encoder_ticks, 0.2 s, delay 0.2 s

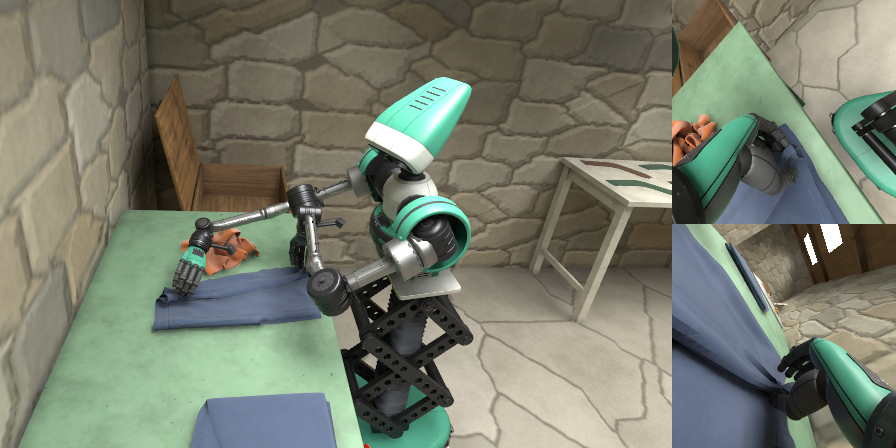R joints 67 9 -47 27 121 -64 -120, 668 -12 837, 38 52 -76, -16 85 50, 31, tips 15 22 124, 21 69 125, 4 69 125, -13 70 122, -28 72 110. L joints 66 8 -81 106 59 -84 1, 298 -127 840, 2 33 -94, 2 94 33, 33, tips 15 -24 124, 21 -71 125, 4 -72 126, -12 -69 121, -28 -72 110. Torso joints 239. Base. Camera 554 1232 1750, -21 -86 -47, -98 18 11
2812,2151,1508,2357,3419,1321,684,31,15,22,124,21,69,125,4,69,125,-13,70,122,-28,72,110,2795,2134,1127,3251,2723,1089,2056,33,15,-24,124,21,-71,125,4,-72,126,-12,-69,121,-28,-72,110,239,0,0,2048

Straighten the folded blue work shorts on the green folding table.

2811,2151,1508,2358,3419,1321,684,36,15,21,125,21,73,125,4,73,126,-12,73,122,-27,75,110,2795,2135,1127,3251,2723,1089,2055,37,15,-20,124,22,-73,125,4,-73,126,-13,-74,122,-27,-75,109,239,0,0,2048
